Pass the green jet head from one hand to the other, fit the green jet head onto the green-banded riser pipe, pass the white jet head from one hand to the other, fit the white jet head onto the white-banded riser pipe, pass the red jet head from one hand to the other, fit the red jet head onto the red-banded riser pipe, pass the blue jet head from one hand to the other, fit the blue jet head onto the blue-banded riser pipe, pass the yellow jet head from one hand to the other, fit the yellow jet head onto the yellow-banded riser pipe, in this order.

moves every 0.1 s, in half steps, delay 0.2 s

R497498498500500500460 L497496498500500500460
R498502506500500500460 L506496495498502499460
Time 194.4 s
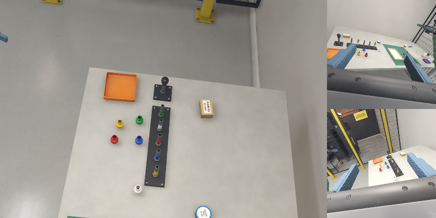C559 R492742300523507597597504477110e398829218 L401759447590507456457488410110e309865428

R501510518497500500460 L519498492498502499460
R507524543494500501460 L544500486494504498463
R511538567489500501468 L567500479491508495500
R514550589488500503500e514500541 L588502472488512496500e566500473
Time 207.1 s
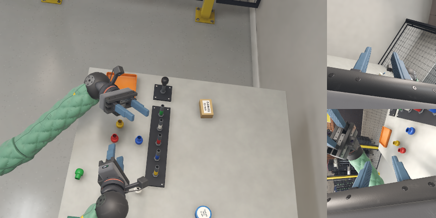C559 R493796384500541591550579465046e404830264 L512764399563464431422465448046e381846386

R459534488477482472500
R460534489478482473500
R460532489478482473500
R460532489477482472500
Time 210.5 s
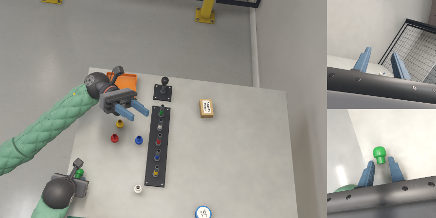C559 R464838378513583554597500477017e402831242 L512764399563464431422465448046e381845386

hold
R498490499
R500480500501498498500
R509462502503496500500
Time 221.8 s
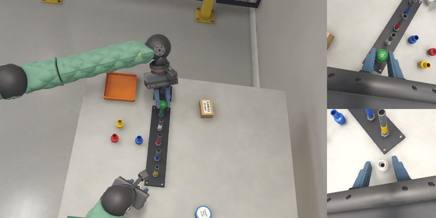C559 R516832371531581550585500447046e416814250 L535819442516580442404500473026e404790441

R498496499500500500460
R498494499500500500460
R497494498500500500477
hold
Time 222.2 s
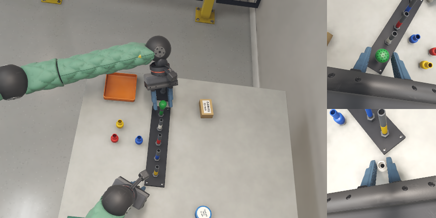C559 R516832371531581550585500447017e416814250 L535821442515580443404499473046e404790441

R497490498 L496488499
R497482498 L496480502
R497470500505502504500 L495464504498500499500
R498458503508504509500 L492444504496498499500e523468487
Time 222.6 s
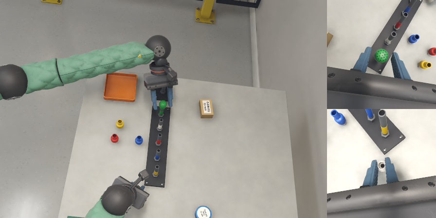C559 R516831371531581550585500447017e417814250 L535819442515581443404499473046e403790441

R497450510516506515500 L488432499490496500500
R496452515522510520500 L485436483483494499500
R495458516526512525500e496506540 L481444470474492498500
R495458516528512526500 L478452460467490497500
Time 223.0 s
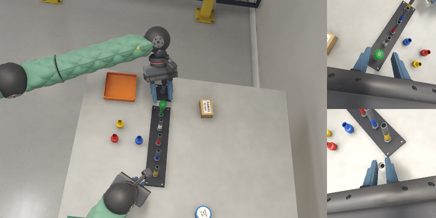C559 R515823373526578557582514444017e417813252 L533808442517577438404498471046e403790442

R495458519528512526500 L476456456463488499500
R498460516526514525500 L476456456461488498500
R496458518528514526500 L476454453461488498500
R496458515529514525500 L476454456461488498500e493546464
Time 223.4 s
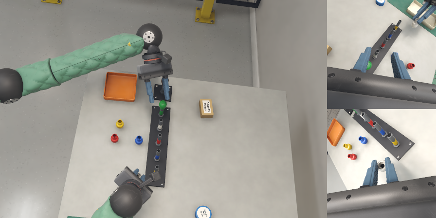C559 R515815377517571569572539442017e416815257 L529799434524559423407492465046e398800441

R496456518529512525500 L477452454461488498500
R496456518528512526500 L476454456461488498500
R498456516528512526500 L476454459461488498500
R499458514528514526500 L476454459461488498500
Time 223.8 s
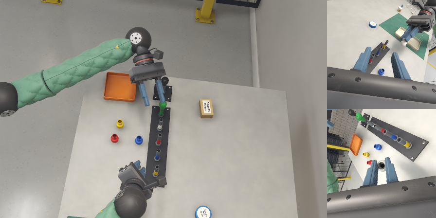C559 R515807380512559580557562446017e414817262 L525790426532537413410483460046e394813435

R498458516529514525500e490510543 L478452457462488496500
R498456516529514525500e488510544 L476452459462488496500e492548438
R499456514526512525500e490508543 L476454459461488498500e493548431
R499456514526512525500 L478454460461488498500e491546430
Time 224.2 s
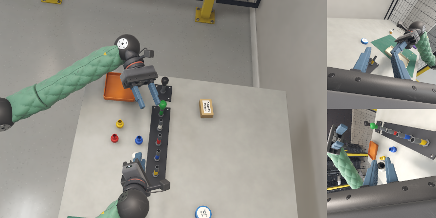C559 R515798384510544589538581456017e411820268 L520781418540513409413474458046e390825425

R499454514528514526500 L477454462460488496500e490542429
R499454514529514525500 L475454463462488496500e491540424
R500454513529514525500 L475456463462488496500e490536421
R500458513528512526500 L479456466464488497500e493530424
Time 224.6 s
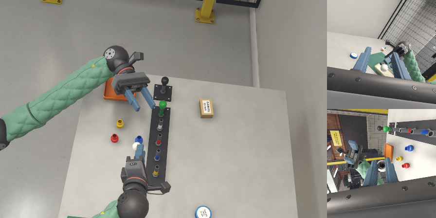C559 R515790387512528595518594470017e408823275 L516773411548488413416464458046e386835410

R502454514528512526500 L481464472468490498500e494522432
R502456514528512526500 L486474482478494498500
R500456513528514526500 L491484488488496499500
R500458513526514525500
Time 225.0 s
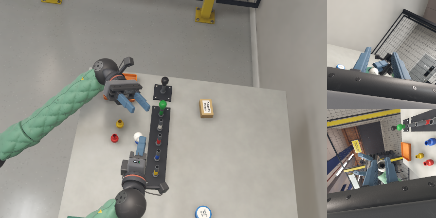C559 R516781390516512598498599488017e405826282 L512766406554470421419457461046e384841397

R501456511527514524500
R503458510527512524500
R501464508524510521500e494500518 L497496498
R499472504516508515500e506494499
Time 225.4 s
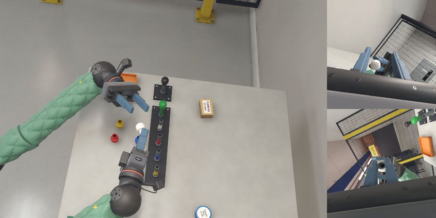C559 R516774393524498597480598507017e400829289 L512765405554468422419456461046e383842395

R498482499509506507500e509494492
R498490496503502502500e507492501
R498496499e508492503
hold
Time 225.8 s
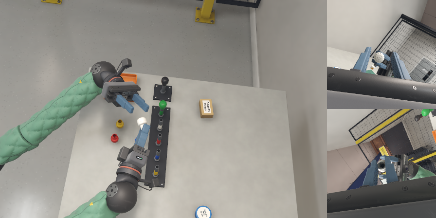C559 R517770394529492595473595516017e400829288 L512765405554468422419456461046e383842395

hold
L500498490
L504500482
L506502472
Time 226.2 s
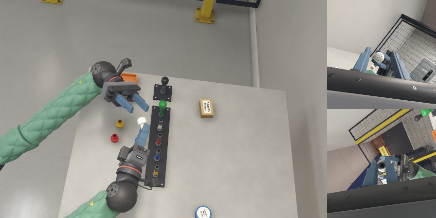C559 R517770394528492596473595515017e400829288 L512766405554468422419456461046e383842395

L509502466
R497496498 L508504463
L509504466e509494479
L504502475
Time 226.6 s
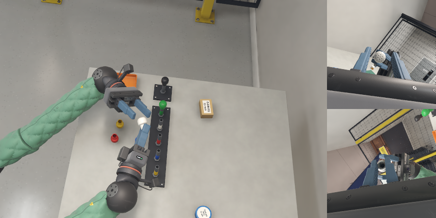C559 R517770394528492596473595515017e400829288 L514767399554468422419456461046e383843392

L502500484
L499498492
hold
L497496498500500497460
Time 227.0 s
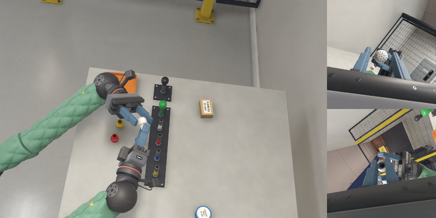C559 R517770394528492596473595515017e400829288 L515768396554468422419456461046e384843390

L497496498501500498460
L498496496500500500460
L497496498500500500460
L497496498500502500473
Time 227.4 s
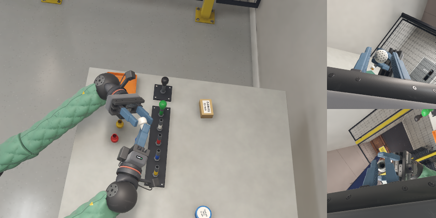C559 R517770394528492596473595515017e400829288 L515768396554468422419457461027e384843390

hold
R498496499500500500529 L497496498500500500500
hold
hold
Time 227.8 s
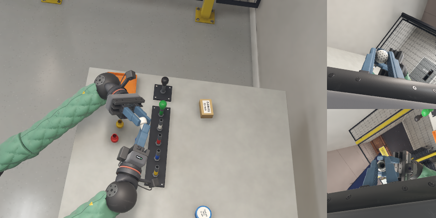C559 R517770394529493596473595515017e400829288 L515768396554468422419457461026e384843390

hold
hold
hold
R496496495
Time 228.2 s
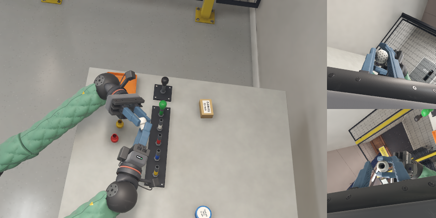C559 R517770394529493596473595515046e400829288 L515768396554468422419457461026e384843390

R499498489 L496494505
R502502481 L493492515503502500500
R503508477496498495500 L493498525508504499500
R500514477491494488500 L497506530516506499500
R491520488486490482500 L506518528524508501500e519470560
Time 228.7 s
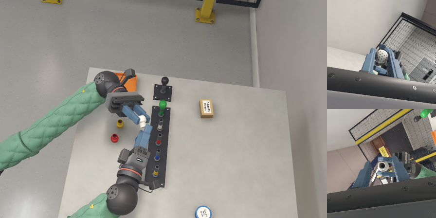C559 R517772391528493596474596514046e400829286 L515768398553470421418458461026e384842393

R483524502480486477500 L514528524532510502500e524460570
R479526511477484472500 L517536521537512501500e526454574
R477526513475484470500 L515538519539514502500e527450576
R476528514475484470500 L514538521539514502500e528446572
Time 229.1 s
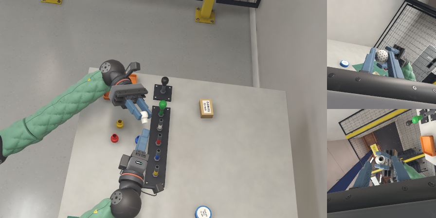C559 R515777391519502598489599500046e403827281 L517774404547486413416465459026e387836406

R477526513477484472500 L517536521539514502500e528444565
R477526513477484472500 L517536521540514501500
R476528514477484472500 L517536521540514501500
R477526513475484470500 L517538524539512502500
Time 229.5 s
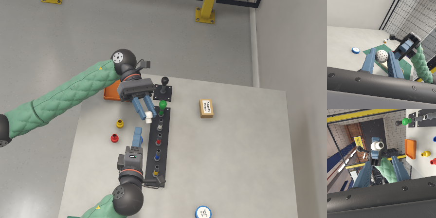C559 R511784395510515598510598483046e407824278 L521782408538511408412475460026e391827419

R479528511475484470500 L517538524539512502500
R479528511477484472500 L517536524539514502500
R480526512477484472500 L517536524540514501500
R480528512475486470500 L516536525538512499500e534434521
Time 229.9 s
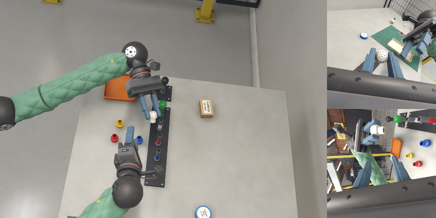C559 R507790398504531595533589470046e411820275 L525791414529536411408484464026e395815430

R480528512475486470500 L515536527538512499500e535436514
R479526511477484472500 L516534525539514502500
R480526510477484472500e517474511 L518536526539514502500
R481528511475484470500e515476514 L519534528539512502500
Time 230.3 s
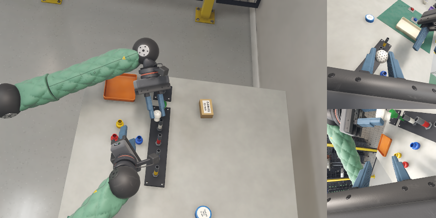C559 R503797401502546589554574460046e414816273 L529799419520559422405493470026e399805435

R480526512475484470500 L518536526537512501500
R481526511477484472500 L513536523531510499500
R483526509477484472500 L508538516524508498500
R484526511477486472500 L504532508513504500500
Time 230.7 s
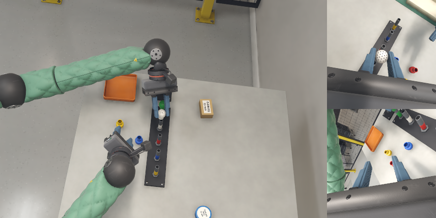C559 R500803404504560580572554456046e416813272 L533808425513577437403498477026e404795437

R484524511477486472500 L499520502
R483526509475484470500 L497508498503500500500
R483524509475484470500 L497500498
R484524511477486472500
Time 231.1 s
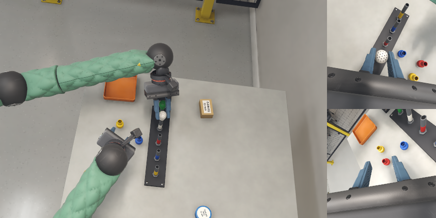C559 R497810407509571569586530458046e419809272 L534814427512581442402500479026e404795437

R485526509478486473500
R487530507480488477500
R491532505485490483500
R493530502492494491500 L498496496
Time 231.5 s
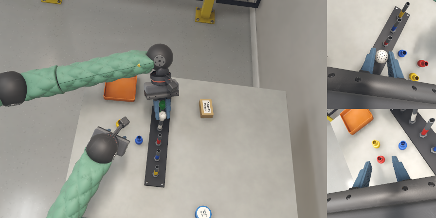C559 R494816409518579559593506464046e421805272 L534814427512581442402500479026e404795437

R496522499
R497510498
hold
hold
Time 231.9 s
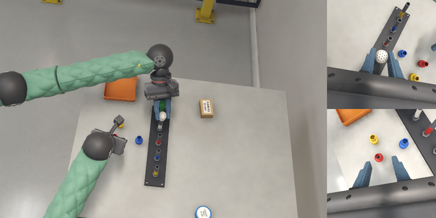C559 R494821409520581556594501466046e420806272 L534814426512581442402500479026e404795437

hold
L497498498
L496502499
L496508499
L496510499
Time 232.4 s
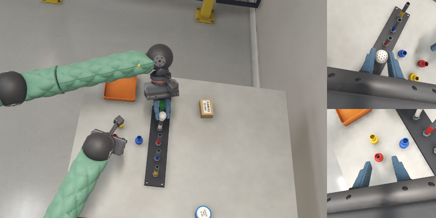C559 R494821409520580556594501466046e420806272 L534814427512581442402500479026e404795437

L497510498
L497510498
L497516498
L497520498
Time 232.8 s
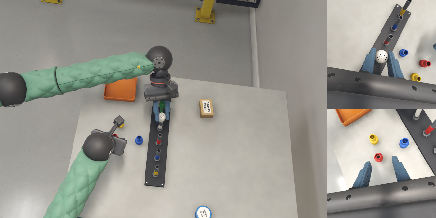C559 R494821409520580556594501466046e420806272 L534817427512581442402500479026e403796437

L497522498
L497520498
hold
hold
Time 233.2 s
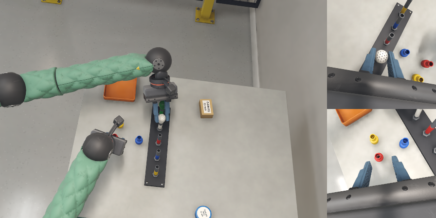C559 R494821409520580556594501466046e420806272 L534819427513580442402501479027e403796437

L497506498
L497502498
L497498498
L497494498
L497492498
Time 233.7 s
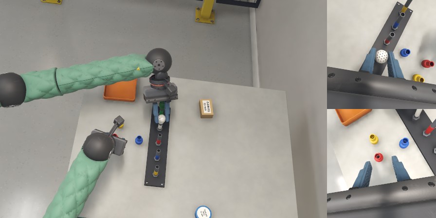C559 R494821410519580556594501466046e420806272 L534819427512580442402500479026e403796437

hold
hold
R495500506
R494508518
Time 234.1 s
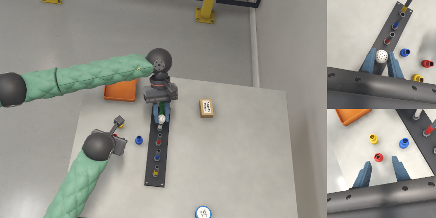C559 R494821409520580556594501466046e420806272 L534819427512581442402500479026e403796437

R492520529500500497500
R493530535e486508550 L497494498
R495536529 L497500498
R498536519 L497508498e520486478
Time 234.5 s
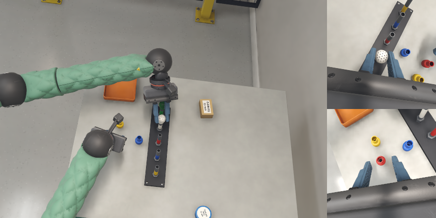C559 R493825415520580556594500466046e419807277 L534819427512581442402500479026e403796437

R501526508
R500516503
R502506501
hold
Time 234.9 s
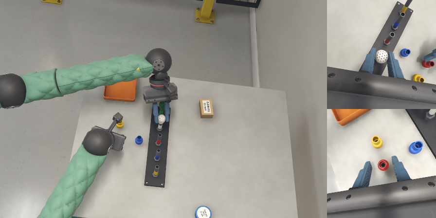C559 R493831418520580556594500466046e417808280 L534819427513581442402500479026e403797436

hold
R498496496500500500460 L497508498502500501519
R498496496500500500460
R498498499500500500460
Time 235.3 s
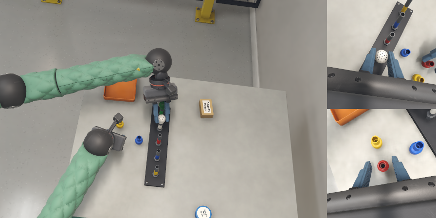C559 R493832418520580556594500466043e417808280 L534819427512581442402500479028e403797436

R498496499500500500479
R497494498
R495484496 L494482501
R497474498503502502500 L495468504
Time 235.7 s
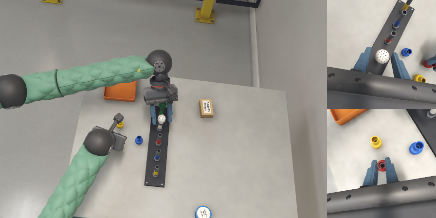C559 R494832418520581556594500466017e417808280 L534821427512581443402500479045e403797436

R502462494507504508500 L494446505497498500500
R505454491512508514500 L492434504493496499500
R505450486518512519500 L487432497483494499500
R507454485523514526500 L481438488473492499500
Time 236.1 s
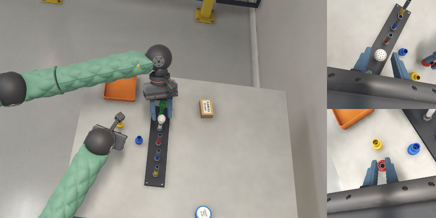C559 R494826417518579559593506464017e418807279 L533812428513580441402499478045e403795438

R509458485523514528500 L478444480466488499500e499520484
R511458486523514528500 L478448476463486499500
R512456484525516530500 L478450473460486499500
R511458483526516528500 L480448474460486499500
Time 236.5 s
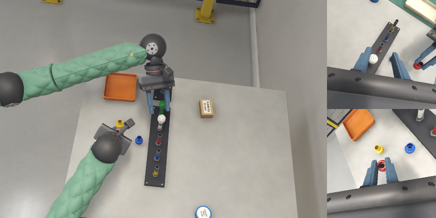C559 R497817415510572569585530457017e417809278 L529801425519565427405495471045e400801438

R512458481526516528500 L478448476458486498500
R511458483525516530500e486514517 L476448476458486498500
R512456484525516530500e488512521 L477448477458486498500
R512456484523516528500e488512519 L479448478460486499500
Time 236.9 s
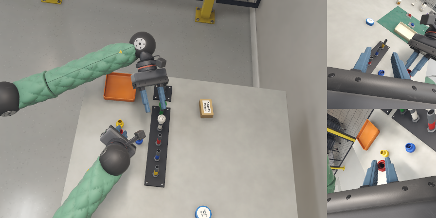C559 R499809411505560580571554456017e415813277 L525791421528542414408486464045e396811434

R514456483525516527500 L479450478460486499500
R514456483526516528500 L479448478460486499500e494542449
R515458481525516530500 L478448480461486498500e493540444
R515456481525516530500 L478448480460486496500
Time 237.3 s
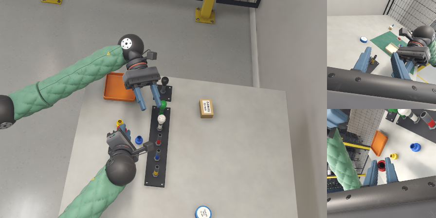C559 R502801408503546589553574460017e412817278 L521781417537517409412476460045e392822427

R515454481523516528500 L478448483458486498500
R514456483525516530500 L476448482458486498500
R515456481526516528500 L478448483461486498500
R515456481526516528500 L479450481461486498500e497532426
